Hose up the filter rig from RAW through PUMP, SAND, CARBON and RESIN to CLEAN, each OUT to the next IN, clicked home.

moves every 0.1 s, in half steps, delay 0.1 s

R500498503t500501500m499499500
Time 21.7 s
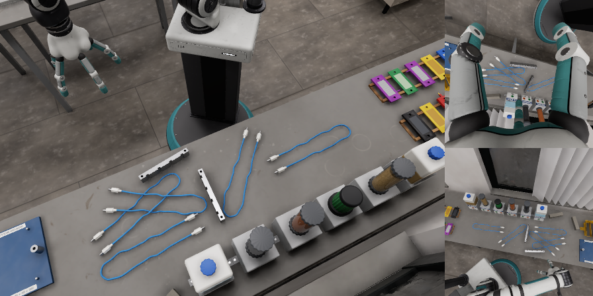C564 R402668391500600500598500481158t500410647i585472647m553573647r447573647l415472647e466588468

Rt500508501m495493502
Rt500519504m484478506
Rt500520504m484478505
Rt500518502m484478503
Rt500513500m484478500
Rt500511499m484478498
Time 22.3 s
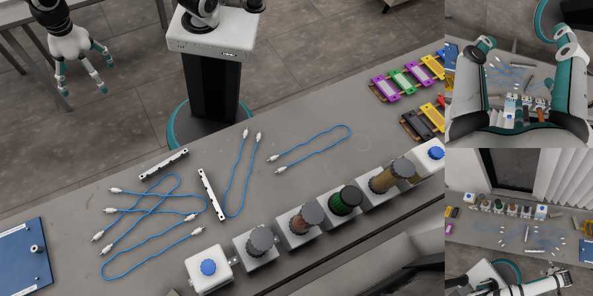C564 R402668391500600500598500481130t500432651i585472647m536550652r447573647l415472647e466588468

Rt500510498m484479496
Rt500510497m485479493
Rt500509497m486480491
Rt500505498m486481489
Rm487482487
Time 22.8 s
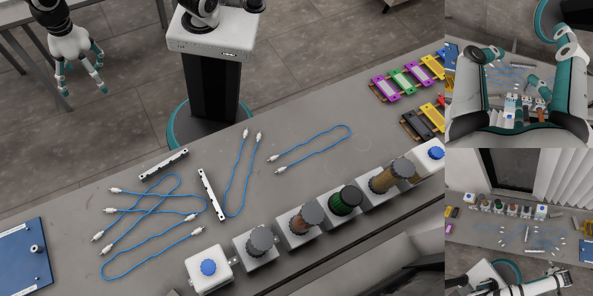C564 R402668391500600500598500481092t500449647i585472647m513518646r447573647l415472647e466588468

Rm488483485
Rm489485484
Rm490486482
Rm491488481
R499498504m492489480
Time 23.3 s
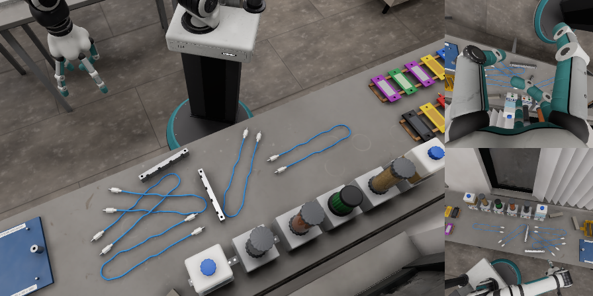C564 R402668391500600500598500481082t500451647i585472647m495493624r447573647l415472647e466588468

Rm495493483
Rm498497487
Rm500499490
Rm500501491
Rt500513500i496501500r502497500l504501500
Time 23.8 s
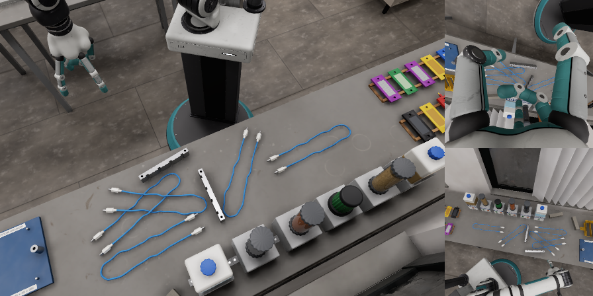C564 R402668391500600500598500481091t500452647i585472647m488482598r447573647l415472647e466588468

Rt500516505i483506504r511485504l517506504
Rt500523501i474509506r516478506l526509506
Rt500535485i474509504r516478504l526509504
Rt500542471i474508501r516478501l526508501
Rt500536470i475508499r516478499l525508499
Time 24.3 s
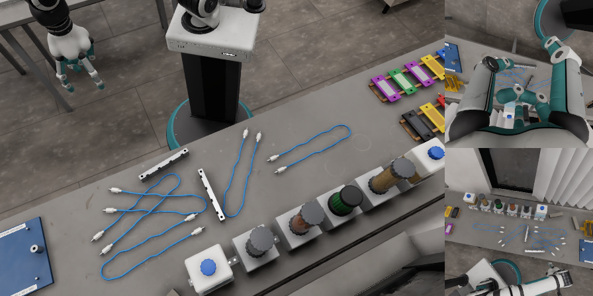C564 R402668391500600500598500481048t500488641i559481652m487483593r464550652l441481652e466588468

Rt500526475i478507499r516478497l522507499
Rt500520477i481506498r515479494l519506498
Rt500517478i482506498r515480492l518506498
Ri482506497r514481490l518506497
Ri485505496m502498501r513482488l515505496
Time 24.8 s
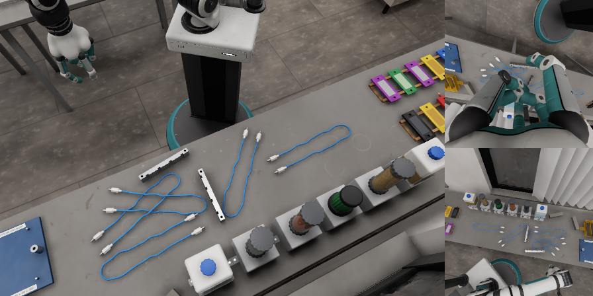C564 R402668391500600500598500481025t500518616i528491650m486485592r487518645l472491650e466588468

Rr512483486
Rr511484484
Rr510486483 B500502500
Rr509487484 B503511500
Rr509487484 B507524500
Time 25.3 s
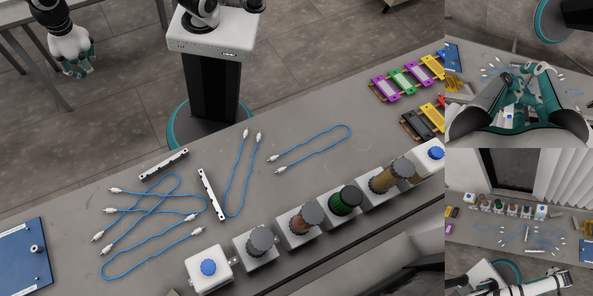C564 R402668391500600500598500481010t500519616i516495646m486486591r500500631l484495646e468588467

B510535500
Rr509488484 B510536500
Rr509488484 B507526500
Rr509488484 B503511500
hold
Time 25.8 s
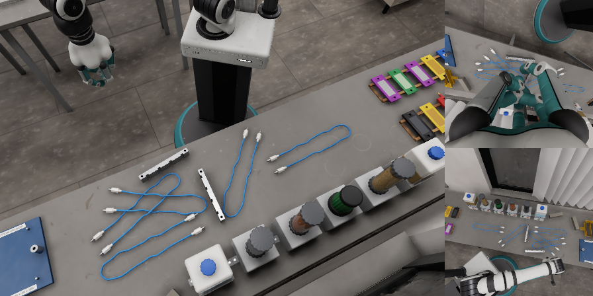C564 R418667383499600500598501481011t500518616i515495646m486485590r501498630l485495646e482588460

Rr509488484
hold
hold
hold
hold
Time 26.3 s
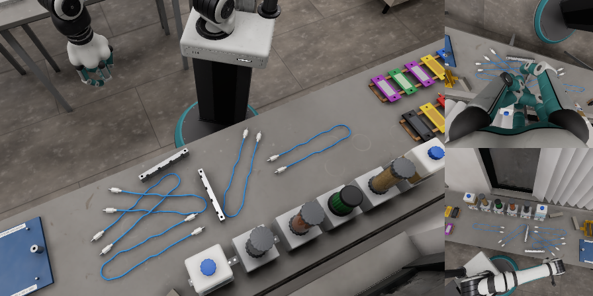C564 R416668384500600500598500481011t500519615i515495646m486486590r501499630l485495646e481588461

Rr509487483
Rt500509485
hold
R509502502500504500500
R535510496498518496500r509488483
R562516491498530493500
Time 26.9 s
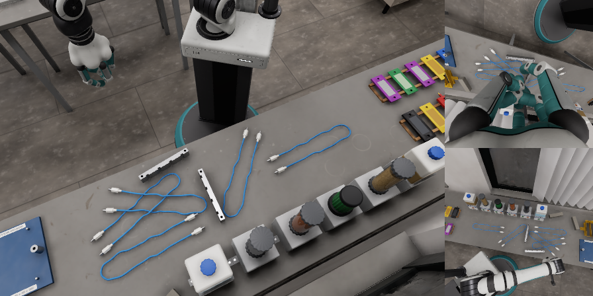C564 R417668384500600500598500479012t500519615i515495646m486485589r501497630l485495646e481588461

R573518489498536493500
R574520490498538493500
R573520492496538492500
R572520491496538492500
R573520489493538492500
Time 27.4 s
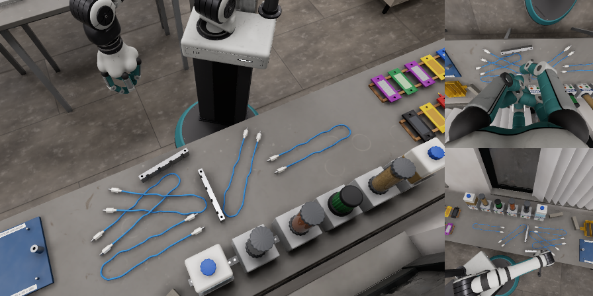C564 R436673381505600497586494449012t500519614i515495646m486486589r501498630l485495646e487587465

R573520489493536492500
R572518491495536494500
R572520491495536494500
R573520489492538494500r509488483
R572520491492538494500
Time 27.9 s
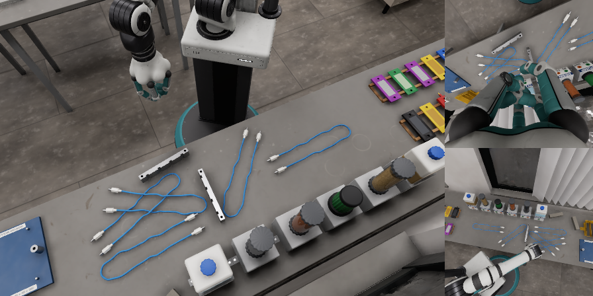C564 R458680377509599488560485421013t500519615i515495646m485485589r502497629l485495646e492586474

R573520492492536494500
R572520491494536495500
R573520489492538497500
R573520489491538496500
R572520491491538496500
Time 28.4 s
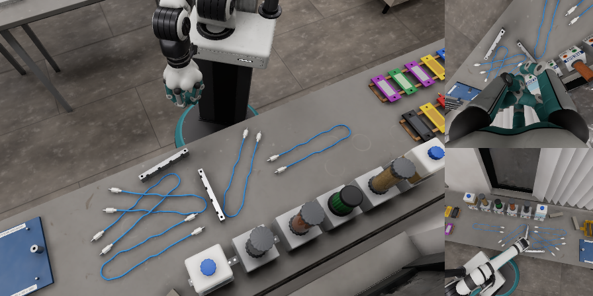C564 R476685374506598480532479408012t500519614i515495646m486486589r502498630l485495646e493587479

R572520491492538497500
R573520489491536498500
R573520489491536498500
R573522489491538498500
R573520489491538498500r509488483
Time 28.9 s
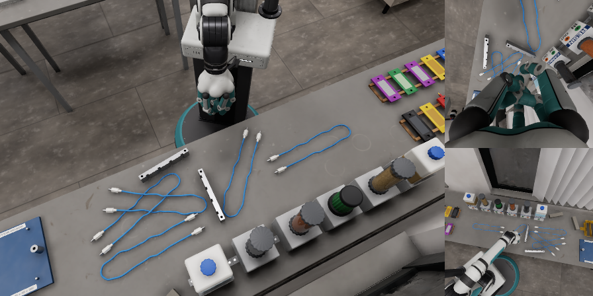C564 R498691370498595470495470405013t500519614i515495646m485485589r502497630l485495646e490587479

R573520489493538500500
R573520489493538500500
R573520489492538501500
R573522489492538501500
R573520489492538501500
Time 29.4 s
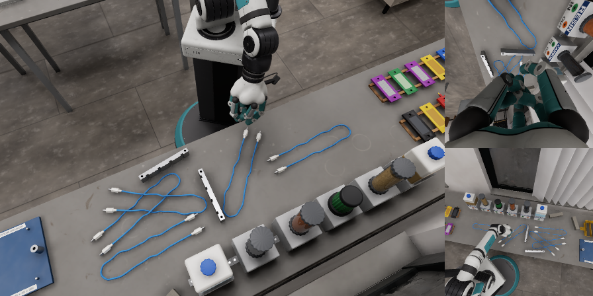C564 R518697367485593466464463414013t500520613i515495646m486485589r502497630l485495646e494587466

R573520489493538502500
R573520489493538502500
R573522489492538504500
R573520489492538504500
R573520489495538504500
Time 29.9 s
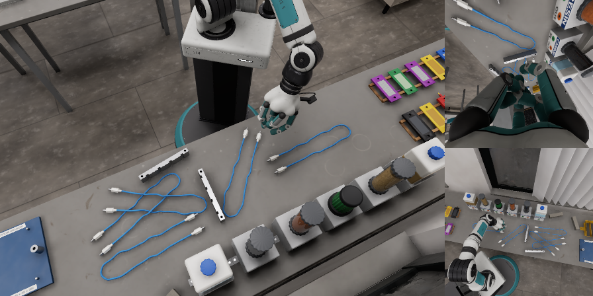C564 R537703364471590468441457432013t500520614i515495646m485485589r502497630l485495646e505590453

R573520489495538504500
R571520488495534506500
R568520488496528505500
R556516492498520503500
R530508497
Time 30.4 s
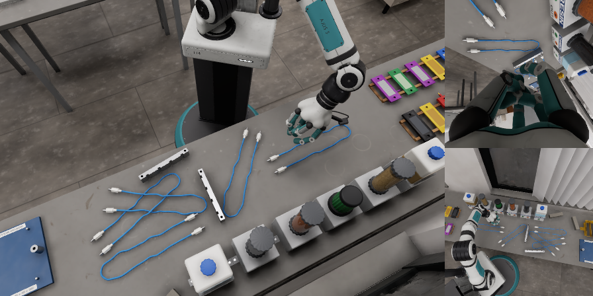C564 R556709360457587476425450457013t500520613i515495646m485485588r502497630l485495646e524600438

R506500502498502499500
hold
hold
hold
hold
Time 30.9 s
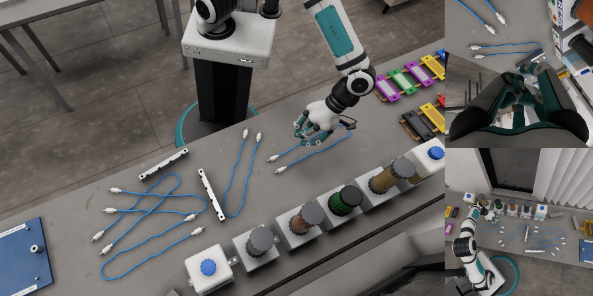C564 R560710360455587477423450461014t500520614i515495646m485485588r502497630l485495646e527602436

R499502502
R499510502e502516497
R498522503e501528498
R498534503e501538498
R499542502e504544498
R499550502e506548495
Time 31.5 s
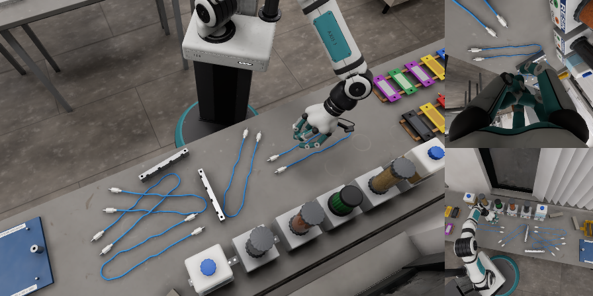C564 R560715360456587477423450461014t500520613i515495646m485485588r502497630l485495646e527607436

R499546502e505546496
R498540503e501542498
R498538503e501542498
R498538503e501542498
R499540502e502544497
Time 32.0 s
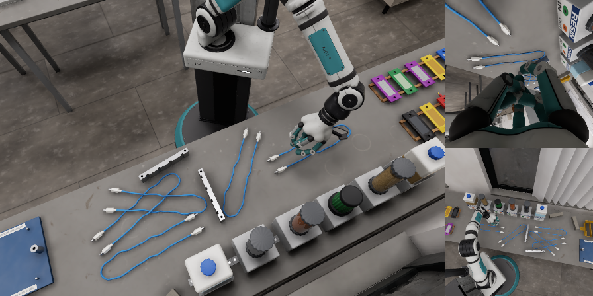C564 R560728360455587477423450461014t500520613i515495646m485485588r502497630l485495646e527619436

R499538502e501544498
R499538502e501544498
R497538500e501544498
R496542502e502544497
R498540503e504544498
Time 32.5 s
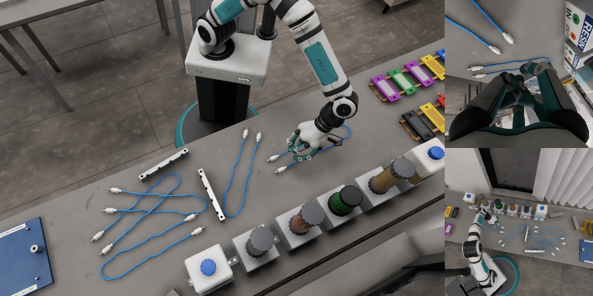C564 R560739360455587477423450461014t500520613i515495646m485485587r502496629l485495646e527630436

R499536502e503542500
R499536502e501542498
R499538502e501542498
R499538502e503542500
R499534502e500542500
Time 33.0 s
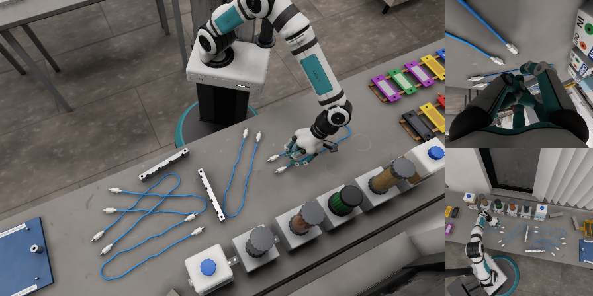C564 R560751360455587477423450461014t500520613i515495646m485485588r502497630l485495646e527644436

R498526503e498540503
R498514503e499526502
hold
hold
hold
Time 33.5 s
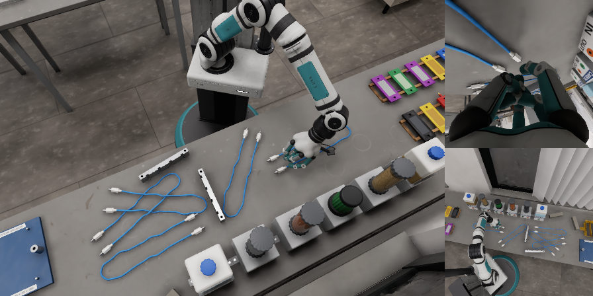C564 R560756360456587477423450461014t500520613i515495646m485485587r502496629l485495646e527649437

hold
hold
R499526502
R499552502500498500500
R500558500
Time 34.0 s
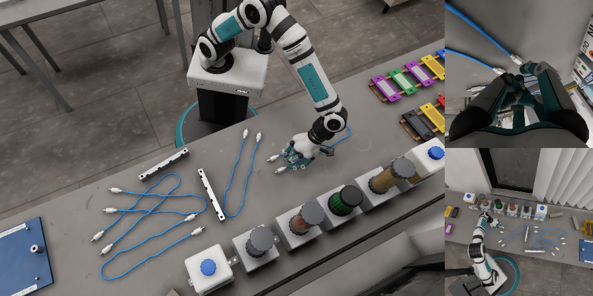C564 R560760360455586477423450460014t500520612i515495646m485485588r502497630l485495646e527649436

R499550502500498500500
R498536503
R498524503
hold
R498508503i501498502l500497502
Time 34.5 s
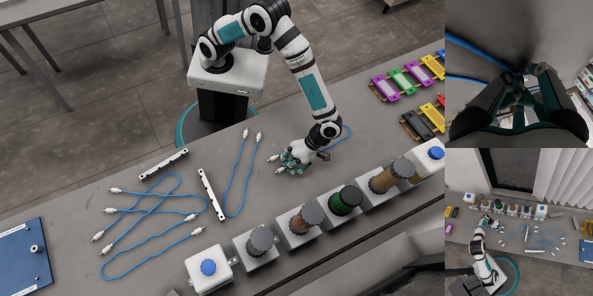C564 R561770360456586476424450459015t500520613i515497645m485485587r503496629l485498645e531654432

Ri501495503l499494503
Ri502492503l498491503
Ri488497498l511497498
Ri478503485l522503485
Ri479503486l521504486
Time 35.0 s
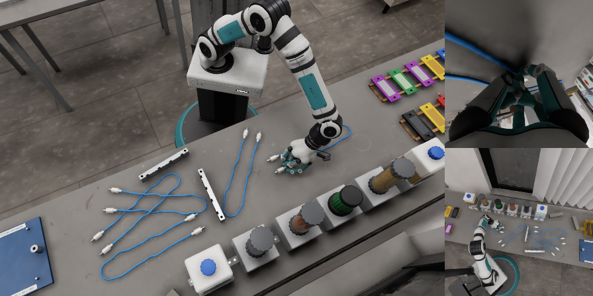C564 R561770360456586476424450459014t500520612i511498646m485485588r503497630l489498645e531654432

Ri486501490l514501490
R494500501i486498492l513499492
hold
hold
hold
hold
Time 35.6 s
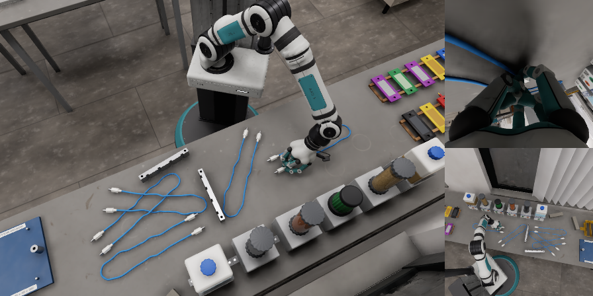C564 R561771360456586476424450459015t500521612i509499644m485485588r502496629l491499643e531654432

hold
R506472505500498500500
R520444513500492500500
R544432528500480500500
R563440542500468500500
R579458548500464500500
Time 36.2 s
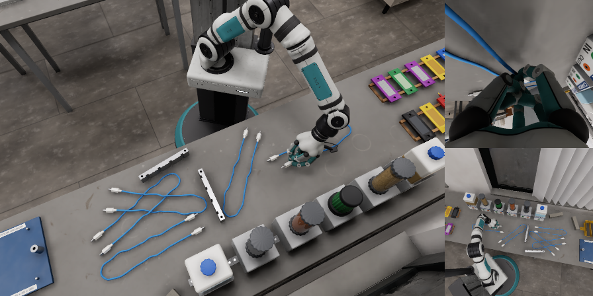C564 R570759365460586470430450449015t500521612i510499644m485485588r502496629l491499644e530649439

R585476550500462500500
R587486550500462500500
R586490549501462498500
R585494546501462498500
R585496546500460500500
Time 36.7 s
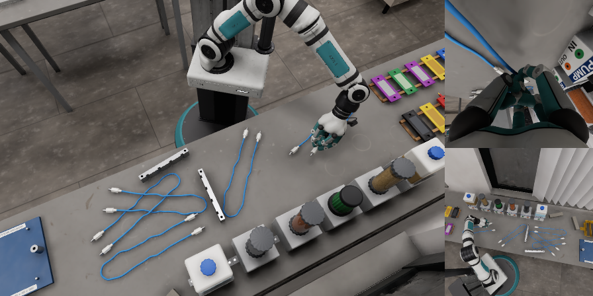C564 R592755376471587459450450429015t500521612i509499644m485485587r502496629l491498644e534648446

R584498545500460500500
R582500544501462498500
R583500542501462498500
R583500539500462497500
R584500535500462497500
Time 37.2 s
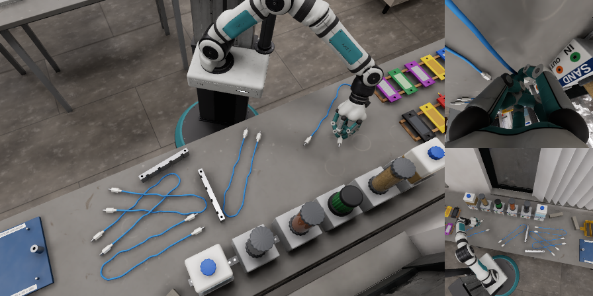C564 R616755388487587452479450416015t500521612i509499644m485485587r502496629l491498644e540651452

R585502533500460500500
R585504530500460500500
R584504525501462498500
R584506518501462498500
R582510504500460500500
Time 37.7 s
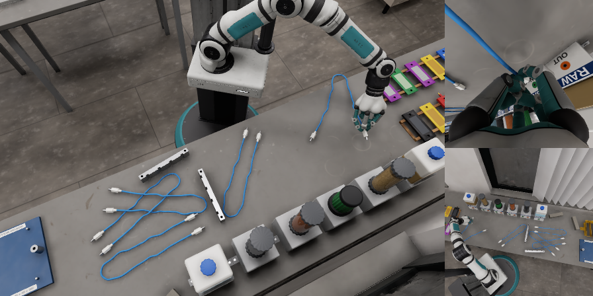C564 R642757396507587451514450414015t500521612i509498644m485485587r502496629l491498644e550657454

R567518470500462497500
R545524439500464497500
R529520427501472498500
R520510433501482498500
R515502449498490499500
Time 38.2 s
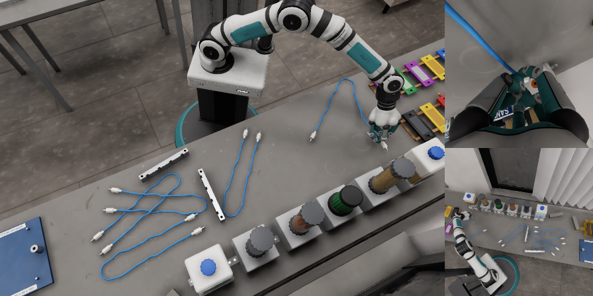C564 R655762384520587455536451421015t500521612i509498644m485485587r503496629l491498644e555665448

R512498467498496499500
R506496485
hold
R497498500
hold
hold
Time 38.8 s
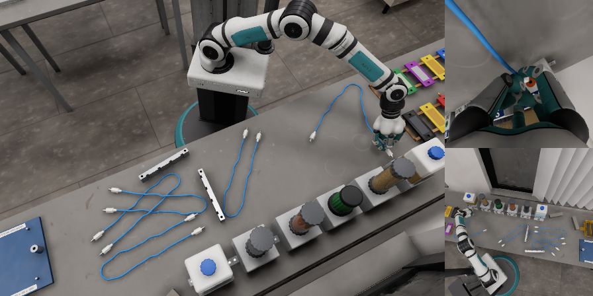C564 R658762378522587455538450422015t500521612i509498644m485485587r502496629l491498644e557669444

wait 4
R497496500
hold
hold
R496498502
hold
R500498497
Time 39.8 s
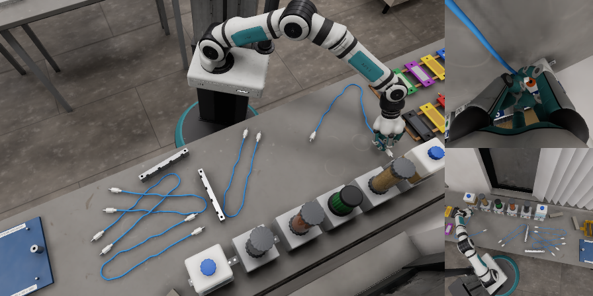C564 R657762378522587455538450422015t500521611i509498644m485485587r502496629l491498644e556669444

R504496491502498501500
R505496486
R505496486
R503498490
R503494490
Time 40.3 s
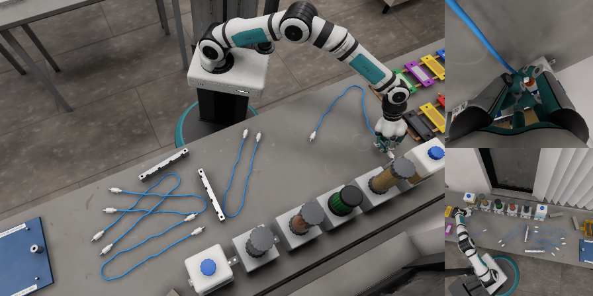C564 R659762375522587456539451422016t500521612i509498644m485485587r503496629l491498644e557671443

R502494487498500499500
R504494485
R504494485
hold
hold
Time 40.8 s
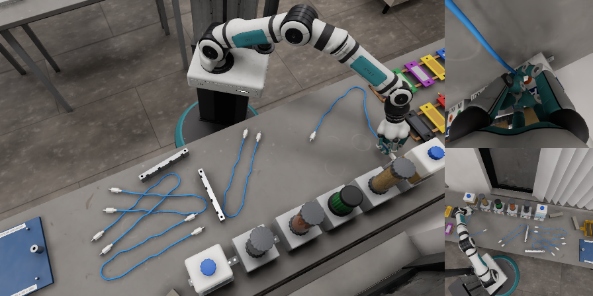C564 R660761373522587456539451422016t500521612i510495644m485485587r503496629l491495644e558673441

hold
hold
hold
hold
R502496487
R504494478
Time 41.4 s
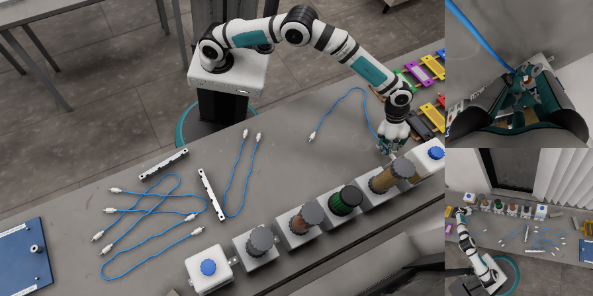C564 R660761372522587456539451422016t500521611i510494644m485485587r503496629l491494644e558673441

R506492472
R508492469
R509494467
R510494463
R508496466
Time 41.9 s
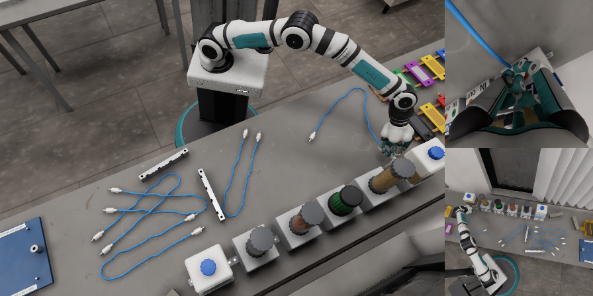C564 R662759368521587456539451422015t500521611i509484645m485485587r503496629l491485644e560677438

hold
Rr509488481
hold
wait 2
R497506490
R491510506
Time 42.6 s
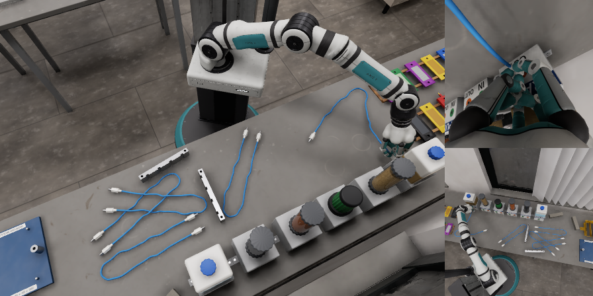C564 R662759368522587456539451422016t500521611i509484645m485485587r503496629l491485644e560677438

R487512518497500498500
R485512521i486509491l513508491
R489508514i485502491l512502492
R491504508
hold
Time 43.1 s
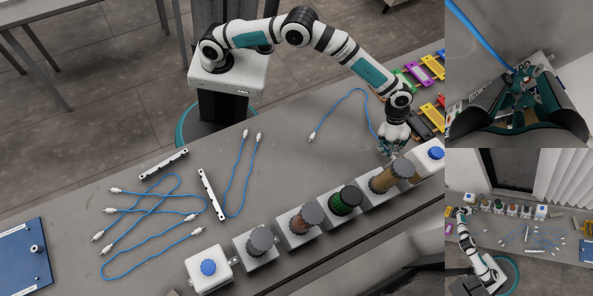C564 R660761371523586455538450423016t500521611i510498644m485485586r503495628l492498643e558673441

hold
Ri502497498l494497500
Ri511496500l489496500
hold
Ri511496501l489497502
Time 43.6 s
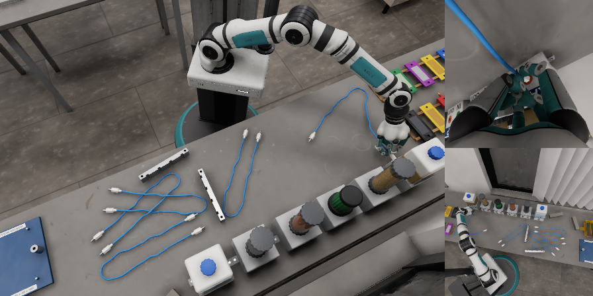C564 R660761372522587455539450423016t500521611i517495643m485485586r503495629l484495643e558672441

Ri501499502l497500503
Ri497501502l502501503
Ri495501502
Ri496501501l504501501
hold
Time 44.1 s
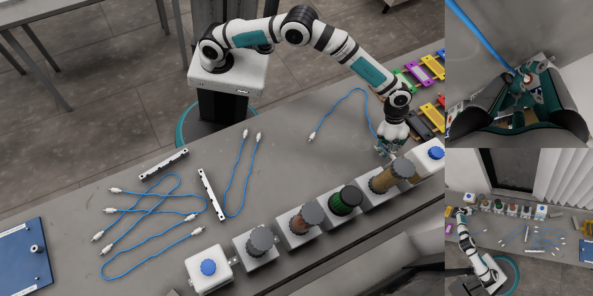C564 R660761372522587455539450423017t500521612i517494646m485484585r503495627l483495646e558673441

hold
Ri499500500
hold
R498492503
R493468512500502500500
R485442526500506500500
R475444547500518500500
